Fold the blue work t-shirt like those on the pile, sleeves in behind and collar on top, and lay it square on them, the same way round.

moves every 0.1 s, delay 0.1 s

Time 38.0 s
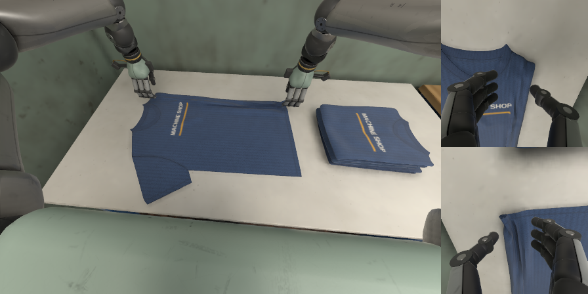C558 R568615385501599514492514401056t500463645i523537647m500537647r477537647e594525308 L418615397501599514508486599054t500535644i523463647m500464646r477464647e396529318 E505558

R497500469497500501500m500501500 L497500468497500500500i500499500m500499500r500499500
R497500468497500500500m500501500 L497499467497500500500t500504500i500499500
R498500468497500500500 L497499467497500500500e484496487
R498500468497500500500 L497500466497500500500e486490486
R497501468497500501500e510493490 L497501466e486492486
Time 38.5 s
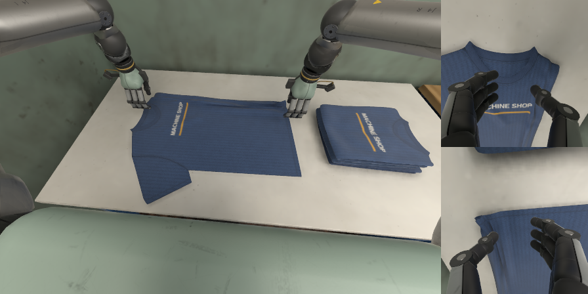C558 R567616367501600508492508401056t500463645i523536647m500536647r477536647e605524300 L417615378501600508508492599057t500538645i523464647m500463647r477463647e383526307 E505558

R497504467497500501500e509493490 L498503466498500500500
R497506468e510500491 L497505467497500500500
R498508469498500500500 L497507468
R498508471498500500500 L498509470498500500500
R497510471497500500500 L498510470498500500500
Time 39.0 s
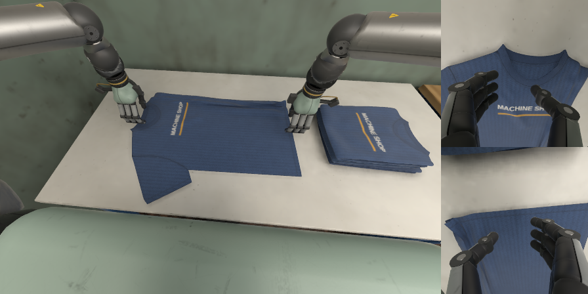C558 R565618351500600505492505400056t500462645i523536647m500536647r477536647e612523295 L415618361501600505508495600057t500538645i523464647m500463647r477463647e373528299 E505558

R497511473 L498510472498500500500
R498511474498500501500 L497510473498500500500
R498510476 L498511475
R498510478499500500500 L499510477499500501500
R498509481499500500500 L499509480498500501500e495503495
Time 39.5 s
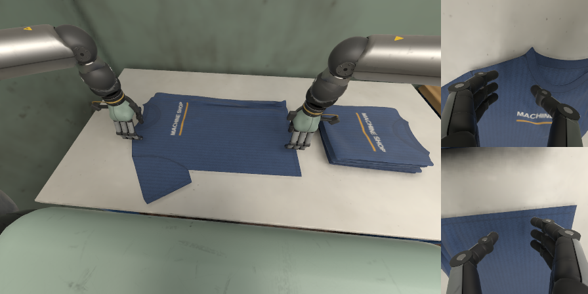C558 R563624337500600502491502400056t500462645i523536647m500536647r477536647e616527292 L414624347500600502508498600057t500538645i523464647m500463647r477463647e367532293 E505558

R499507485 L498507484e497501496
R500504490499500500500 L499504490
hold
hold
hold
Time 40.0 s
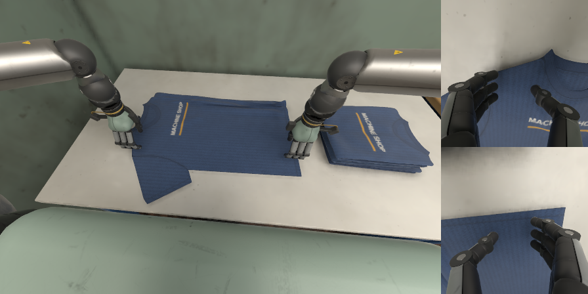C558 R563627332500600500491500400056t500462645i523536647m500536647r477536647e617528291 L414627341500600500508500600057t500538645i523464647m500463647r477463647e366533291 E505558

hold
hold
R500500500 L501500500
hold
R501500500
hold
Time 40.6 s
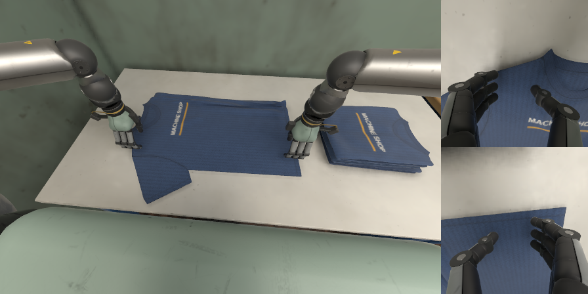C558 R563627332500600500491500400056t500462645i523536647m500536647r477536647e617528291 L414627342500600500508500600057t500538645i523464647m500463647r477463647e366533291 E505558

L500499499
hold
R500501500 L501500498
R501503501 L503502497
R502504501 L503504497
R502505501 L503505497
R501506500 L503505497
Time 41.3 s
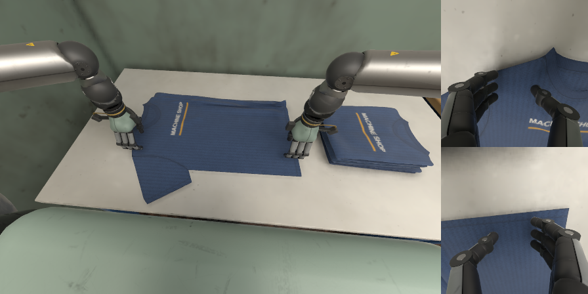C558 R564629333500600500491500400056t500462645i523536647m500536647r477536647e617529292 L414629341500600500508500600057t500538645i523464647m500463647r477463647e366533292 E505558

R500506500 L503505497
R500505499 L502505498
R500505499 L500506499
R500505499 L500505499
R500504500 L500504499
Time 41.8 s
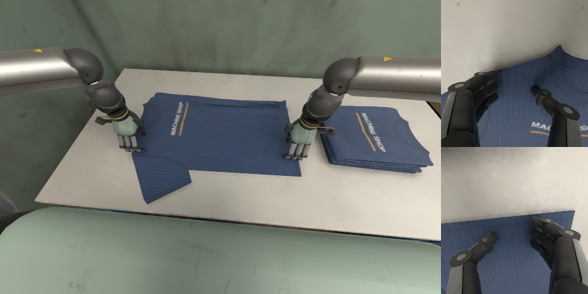C558 R564632333500600500491500400056t500462645i523536647m500536647r477536647e617530292 L415632340500600500508500600057t500538645i523464647m500463647r477463647e366534292 E505558

hold
hold
hold
R501501499499500500500 L501500500499500500500
R501501499498500501500 L501501500497500500500
R500501499498500501500
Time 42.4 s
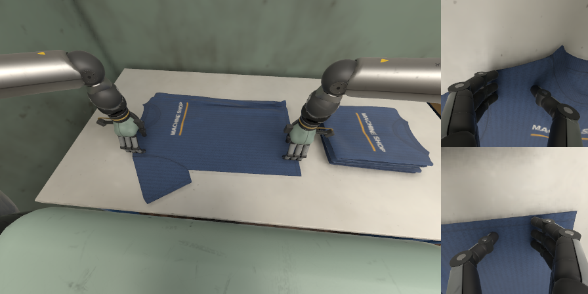C558 R564633333500600499492499400056t500462645i523536647m500536647r477536647e617531293 L415633341500600499508501600057t500538645i523464647m500463647r477463647e368535294 E505558

R500501499499500500500e497497503 L500500499
Rr500501499
Lt500501501
Rt500501500i500498500m500498500r500498500 Lt500499501i500502500m500502500r500502500
R501501500t500505500i500495500m500495500r500495500 L500500500t500495500i500505500m500505500r500505500
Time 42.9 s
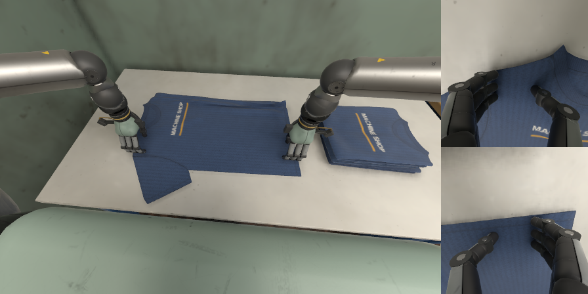C558 R564633333500600497491497400056t500462645i523536647m500536647r477536646e616530294 L415634341500600497508503600057t500538645i523464647m500463647r477463647e368535294 E505558

R501501501 L500501501
R501501502i500495500m500495500r500495500 L501501502t500495500i500505500m500505500r500505500
R501501502t500505500i500495500m500495500r500495500 L501501502t500495500i500505500m500505500r500505500
R501501502t500505500i500495500m500495500 L500501502t500495500i500505500m500505500r500505500
R500501502i500495500m500495500r500495500 L500501501t500495500i500505500m500505500r500505500
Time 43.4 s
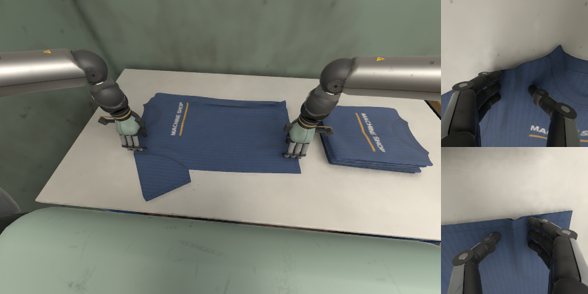C558 R564633335500600497491497400045t500468645i523530647m500530647r477530646e615530294 L415634342500600498508502600046t500533645i523471647m500469647r477469647e368535295 E505558

R500501502t500504500i500495500m500495500r500495500 L501501501t500495500i500505500m500505500r500505500
R501501502t500504500i500495500m500495500 L501501502i500505500m500505500r500505500
R501501502t500504500i500495500m500495500r500496500 L500501502t500495500i500505500m500505500r500505500
R501501502t500504500i500495500m500495500r500496500 L500501502t500496500i500505500m500505500r500505500
R500501502t500504500i500495500m500495500r500496500 L500501502t500496500i500505500m500505500r500505500
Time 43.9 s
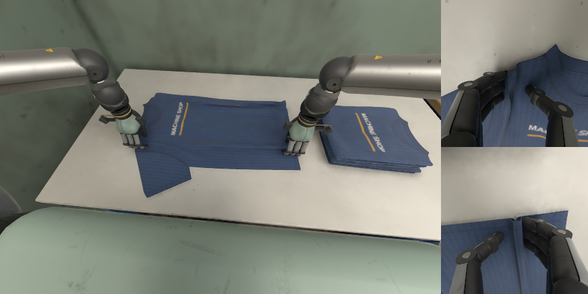C558 R564633336500600497491497400033t500473645i523524647m500524647r477524646e615531295 L416634343500600498508502600033t500527645i523478647m500476647r477476647e369535296 E505558

R500501502t500504500i500495500m500495500r500496500 L500501502t500496500i500505500m500505500r500505500
R501501502t500504500i500495500m500495500r500496500 L500501502t500496500i500505500m500505500r500505500
R501501502t500504500i500495500m500495500r500496500 L500501502t500496500i500505500m500505500r500505500
R500502502i500495500m500495500r500496500 L501501502t500496501i500505500m500505500r500505500
R500502502t500503501i500495500m500495500r500496500 L501501502i500505500m500505500r500505500
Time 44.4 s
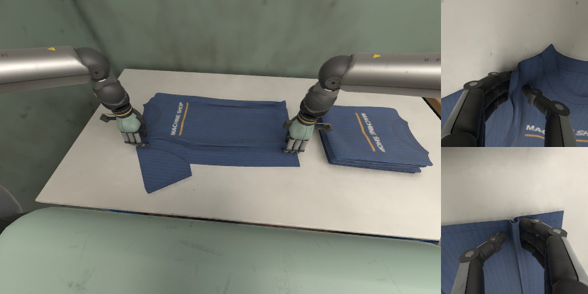C558 R564633338500600497491497400021t500479644i523517646m500517647r477519646e614531295 L416634345500600497508503600021t500521644i523485647m500483647r477482647e370534297 E505558

Rt500503501i500495500m500495500r500496500 L500501502t500496501i500505500m500505500r500505500
R501501501t500503501i500495500m500495500r500496500 L500501502t500496500i500505500m500505500r500505500
R501502501t500504500i500495500m500495500r500496500 Lt500495500i500505500m500505500r500505500
Rt500505500i500495500m500495500r500496500 Lt500495500i500506500m500505500r500505500
Ri500495500m500495500r500496500 Li500506500m500505500r500505500
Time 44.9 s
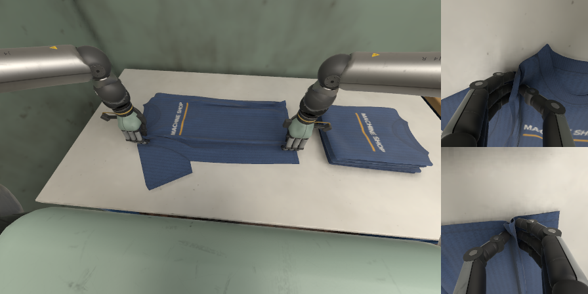C558 R564633339500600498492498400009t500484645i523510646m500511647r477513646e614531296 L416634346500600497508503600009t500516645i523492647m500490647r477489647e370534298 E505558

Rt500504500i500495500m500495500r500496500 Lt500495500i500506500m500505500r500505500
Rt500504500i500495500m500494500r500496500 Lt500495500i500506500m500506500r500506500
Rt500505500i500495500m500494499r500496500 Lt500500499m500506499r500506499
Rt500505500i500495500m500493499r500496500 L500502499t500500499m500507499r500507499
Rt500500499i500495500m500498499r500495500 Lt500494498i500504498m500504498r500503499
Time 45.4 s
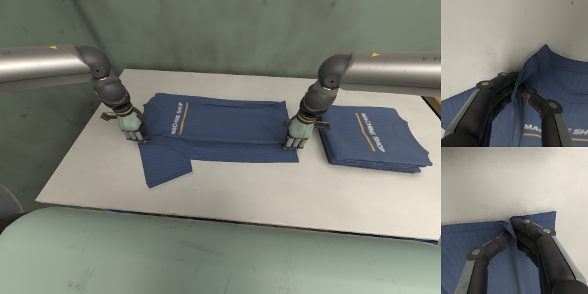C558 R564633339500600498492498400002t500486646i523504647m500507647r477508646e614531296 L416634346500600497508503600004t500515646i523498648m500494648r477494647e370534298 E505558

Rt500500499r500495500 Lt500484494i500509496m500508496r500507497
Rr500495500 Lt500475488i500513493m500512493r500511494
Rt500505499i500497499m500496499r500499500 Lt500473486i500514492m500515493r500513493
Rt500514495i500493497m500492497r500495497
Rt500522489i500489494m500487494r500491494
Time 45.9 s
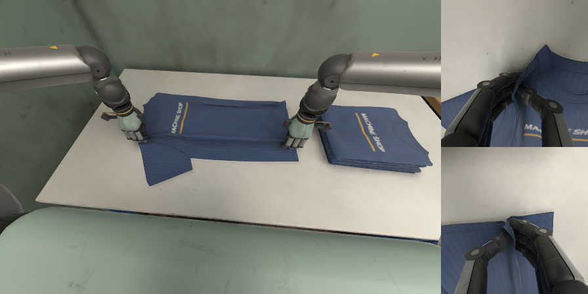C558 R564633339500600498492498400001t500487645i523500647m500506647r477502646e614531296 L416634346500600498508502600002t500513645i523500646m500493647r477498646e370534298 E505558

Rt500525486i500487493m500485493r500489494
hold
Ri500493496
R501501498r500494497
R501497500501500500500 L500497500501500500500
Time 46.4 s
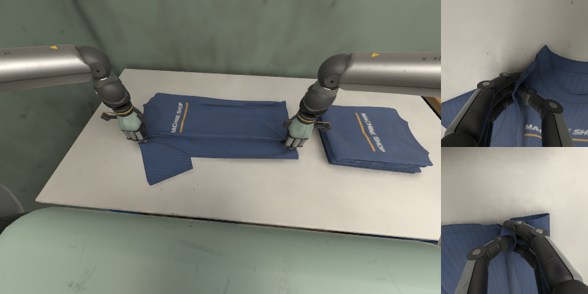C558 R564633339500600498492497400000t500489644i523489641m500507647r477497643e614531296 L416634346500600497508503600002t500513645i523500646m500493647r477498645e370534298 E505558

R501492501502500500500 L500492502502500500500
R501488502503500500500t500522488 L500488504503500500500m500516492
R501485503504500499500 L501485504504500500500
R501484505504500499500 L501483505504500500500
R501484506503500500500 L500483507503500500500r500508496
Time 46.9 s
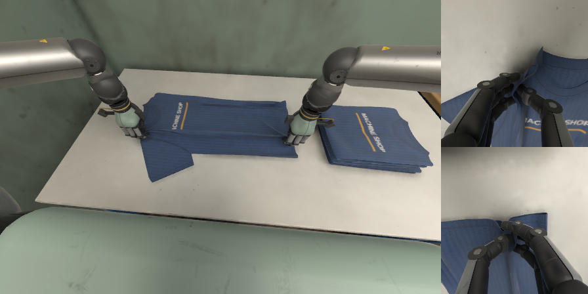C558 R564627341500600503492503400000t500492643i523488640m500509648r477497643e615528294 L416628349500600503508497600003t500512645i523501646m500492648r477500644e369532295 E505558

R501484508503500500500m500481492 L500483510503500499500
R502483510503500500500 L501483511503500499500
R502482512503500500500 L502482513503500500500e505490503
R502482513504500500500 L502481514504500500500
R502482515504500499500e495489501 L501481516504500500500
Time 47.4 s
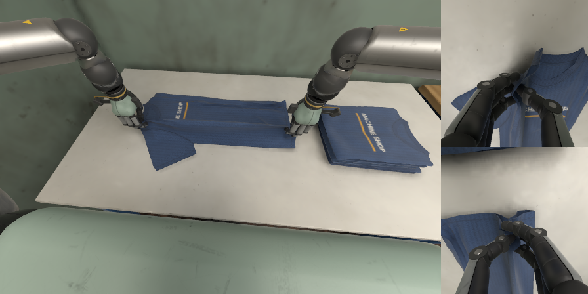C558 R565619347500600508492508401000t500493643i523488640m500510649r477498643e615525292 L417619355501600508509492599003t500512645i523501646m500492648r477500644e370529295 E505558

R503481516504501499500 L501481517504500500500
R502481517504501499500 L502481518504500500500
R502481518504500500500 L502481519504500500500
R503480519504500500500 L502480520504500500500
R503481518504500500500 L502480519504500500500
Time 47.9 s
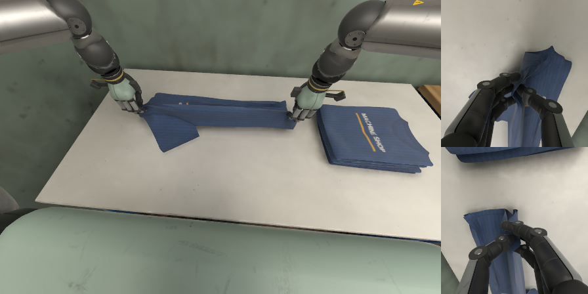C558 R566608358501599516492516402000t500493643i523488640m500510649r477498643e612519293 L417608367501599516509484598003t500512645i523501646m500492648r477500644e373525297 E505558

R502481517504500500500 L502480519504500499500
R502479518504500499500 L502480519504500499500
R502479518504500499500 L501480518504499500500
R502480516504500500500 L501480517504500500500e511485504
R503481515505500500500 L502480517504500500500e511483503
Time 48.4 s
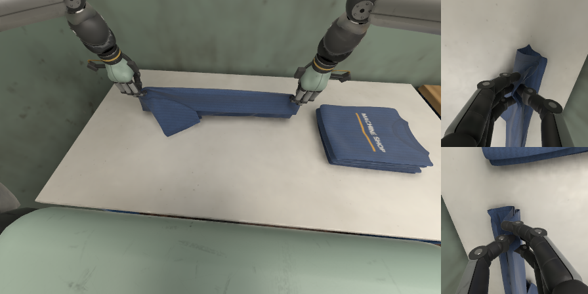C558 R567598368502597523492523403000t500493643i523488640m500510649r477498644e609515293 L418598377502597522508478597002t500512645i523501646m500492648r477500644e377519299 E505558

R503480515505500499500 L502479517505500500500e510487503
R503480516505500499500 L502481516505500500500e509491504
R502481515504500500500 L501481517505500499500
R502482515504501500500 L501481517504500499500
R502482514504500499500 L501482515504500500500
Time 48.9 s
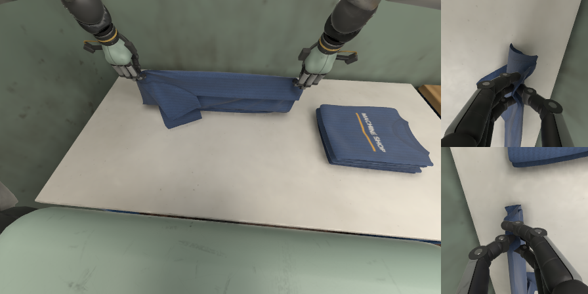C558 R568588377502595530492530405000t500493643i523488640m500510649r477498644e606512294 L419588388503595530508470595002t500512645i523501646m500493647r477500644e381514301 E505558

R502483513504500499500e492492502 L502483514504500500500
R502484513504500500500 L502483513504500500500
R502485512504500500500 L501484513504500500500
R502486511504500500500 L501486512504499500500
R502486510503501500500 L501487511503499499500
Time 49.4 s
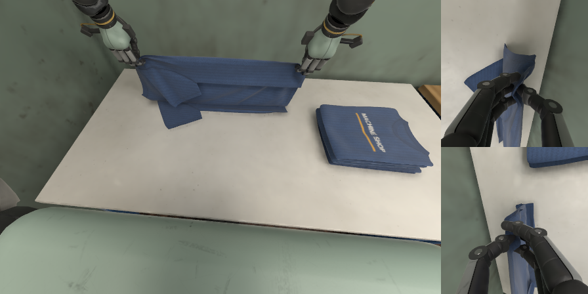C558 R568579385503593537493537407000t500493643i523488640m500510649r477498644e603509294 L420580396503593537508463593002t500512645i523501646m500493647r477500644e385512303 E505558

R502487509503500500500 L501487510503500499500
R501488509503500500500 L501488509503500500500
R501490507 L501489508
R501494504502500500500 L501493504502500500500
hold
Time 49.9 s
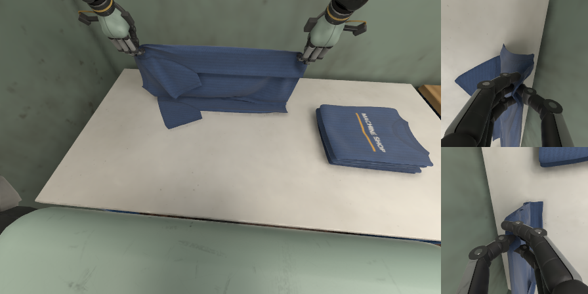C558 R569574389503592540492540409000t500493643i523488640m500510649r477498644e601507295 L420574401503592540508460591002t500512645i523501646m500493647r477500644e387510304 E505558

R501499498
L500498499
hold
hold
hold
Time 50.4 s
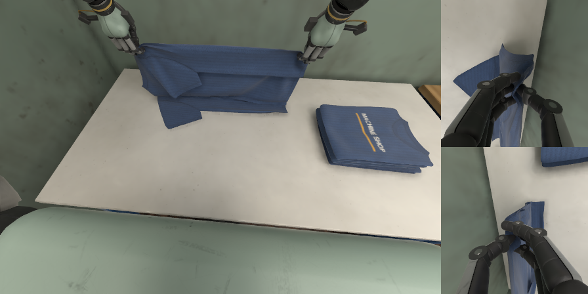C558 R569574390503591541493541409000t500493643i523488640m500510649r477498644e601507295 L420574401504591541508459591002t500512645i523501646m500493647r477500644e387510304 E505558

L500499498
hold
hold
hold
hold
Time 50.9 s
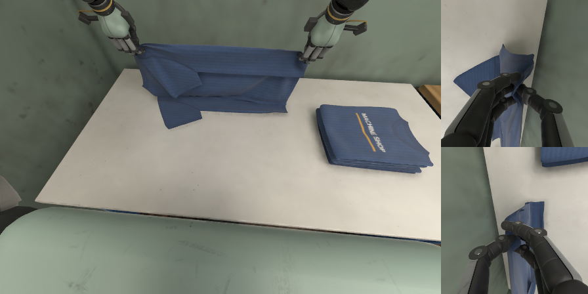C558 R569574390503591541493541409000t500493643i523488640m500510649r477498644e601507295 L420574401504591541508459591002t500512645i523501646m500493647r477500644e387510304 E505558

hold
hold
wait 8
R501504499 L500504498
R501509500 L500509498
R501511500 L500511498
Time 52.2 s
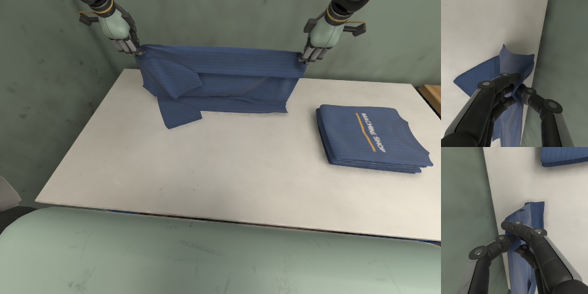C558 R569576390503591541493541409000t500493643i523488640m500510649r477498644e602508295 L420576401504591541508459591002t500512645i523501646m500493647r477500644e387511304 E505558

R500511500 L499511497
R500511499 L499511496
R501510498 L500510495
R501510496 L500509494
R500511495 L499510493
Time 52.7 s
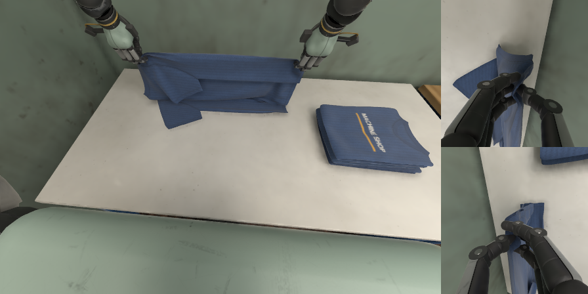C558 R569582390503591541493541409000t500493643i523488640m500510649r477498644e603511296 L420582399504591541508459591002t500512645i523501646m500493647r477500644e385514303 E505558

R500511493 L499510492
R500510492 L499510490
R500510490 L499510489
R500510488 L499510488
R499510486 L499510487
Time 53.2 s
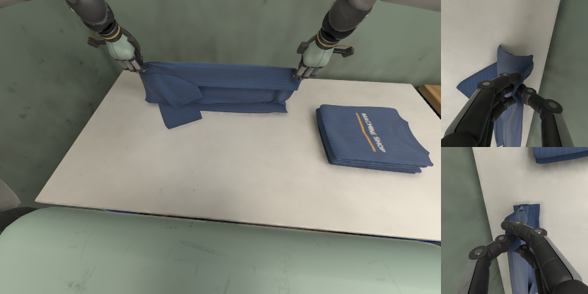C558 R569589386503591541493541409000t500493643i523488640m500510649r477498644e607514295 L419589394504591541508459591002t500512645i523501646m500493647r477500644e380517301 E505558

R500511486e504502497 L499510486e494503495
R499511486 L499510485
R499510486 L498510486
R500511486 L498511486
R500512487 L499511487
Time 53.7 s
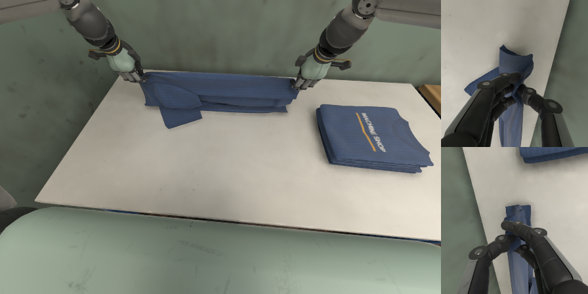C558 R568594379503591541493541409000t500493643i523488640m500510649r477498644e610515293 L419594388504591541508459591002t500512645i523501646m500493647r477500644e376519298 E505558

R500512487 L499511487
R500511488 L499511487
R499511488 L499511487
R500512487 L499511487
R500512487 L499511487
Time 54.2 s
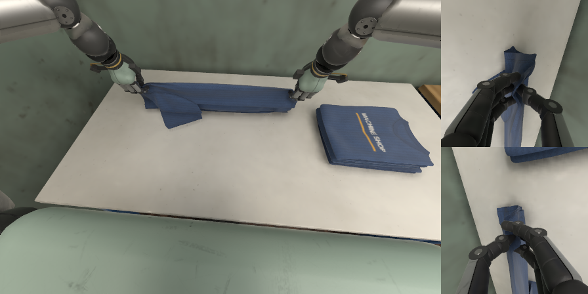C558 R567602372503591541493541409000t500493643i523488640m500510649r477498644e614518290 L418602381504591541508459591002t500512645i523501646m500493647r477500644e371523294 E505558

R499512487 L499511487
R499511487 L498511487
R500511487 L498512486
R500512487 L499512486
R499512488 L499511487
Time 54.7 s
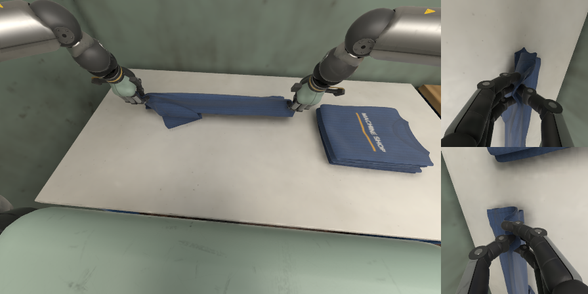C558 R567609366503591541493541409000t500493643i523488640m500510649r477498644e617522289 L418608374504591540508459591002t500512645i523501646m500493647r477500644e367527291 E505558

R500512488 L499511488
R500511488 L499511488
R500511488 L499512487e495510496
R499512488 L499512487e495510496
R499512488 L499512488e496509497
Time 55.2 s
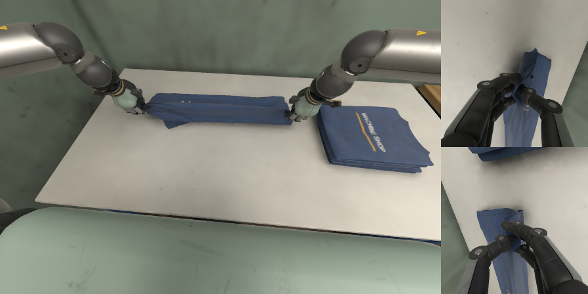C558 R566615361503591541493541409000t500493643i523488640m500510649r477498644e618524288 L417614368504591540508459591002t500512645i523501646m500493647r477500644e364531288 E505558

R500512489500501500500 L499512489
R500512489 L499512489
R500512488 L498511489
R500510488 L499510489
R499509488e500501500 L499510488
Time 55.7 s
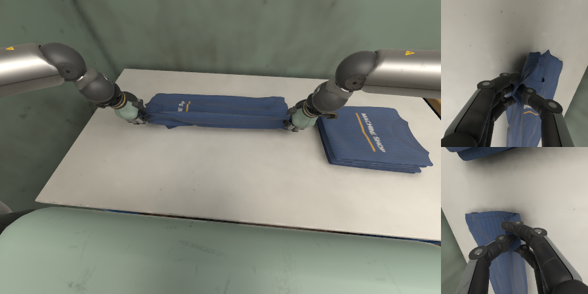C558 R566622354504591541492541409000t500493643i523488640m500510649r477498644e620528288 L417622362504591540508459591002t500512645i523501646m500493647r477500644e362536285 E505558

R499509488 L499509487
R499508489 L499508488
R500507488 L499507488
R500506488 L499507488
R500506488 L499506488
